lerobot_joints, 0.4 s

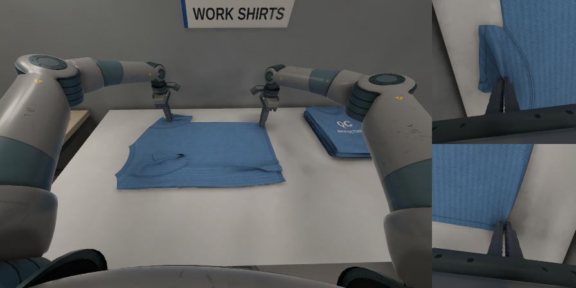R joints 93 24 -106 61 -78 81 -59, 750 -215 14, -6 0 -100, 99 8 -6, 6. L joints 98 29 -120 61 -71 71 -58, 763 301 14, 0 0 -100, -100 -8 0, 4. Torso joints 615. Base. Head 3 49. Camera 134 4 537, 66 3 -75, 5 -100 0
{"right_j1.pos": 92.7, "right_j2.pos": 23.6, "right_j3.pos": -106.4, "right_j4.pos": 60.9, "right_j5.pos": -78.3, "right_j6.pos": 80.8, "right_j7.pos": -58.9, "right_grip.pos": 5, "left_j1.pos": 98.4, "left_j2.pos": 28.9, "left_j3.pos": -119.6, "left_j4.pos": 61.3, "left_j5.pos": -70.6, "left_j6.pos": 71.4, "left_j7.pos": -58.3, "left_grip.pos": 3, "t1.pos": 615.2, "forward.pos": 0.0, "left.pos": 0.0, "turn_left.pos": 0.0, "pan.pos": 3.0, "tilt.pos": 48.7}

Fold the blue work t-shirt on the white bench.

{"right_j1.pos": 92.4, "right_j2.pos": 23.3, "right_j3.pos": -106.5, "right_j4.pos": 60.2, "right_j5.pos": -78.1, "right_j6.pos": 81.2, "right_j7.pos": -59.4, "right_grip.pos": 0, "left_j1.pos": 98.3, "left_j2.pos": 29.1, "left_j3.pos": -119.7, "left_j4.pos": 61.8, "left_j5.pos": -70.6, "left_j6.pos": 71.2, "left_j7.pos": -58.0, "left_grip.pos": 0, "t1.pos": 614.7, "forward.pos": 0.1, "left.pos": 0.0, "turn_left.pos": 0.0, "pan.pos": 2.8, "tilt.pos": 48.7}
